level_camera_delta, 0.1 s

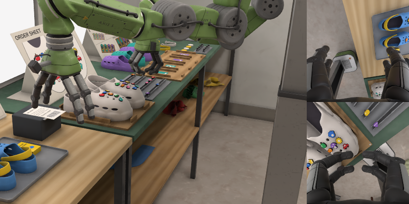R -12 505 1606, -7 100 -5, 88 8 47, 17, tips 18 -16 130, 18 17 131, -18 16 131, -18 -16 130. L -201 399 970, 0 100 1, -83 0 56, 126, tips 18 74 147, 18 -74 147, -18 -74 147, -18 74 147. Base. Camera 626, 2 36 93, 100 -4 0

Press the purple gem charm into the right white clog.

R514514546497494492499t500500500i500500500m500500500r500500500 L500500500500500500500 B500500500
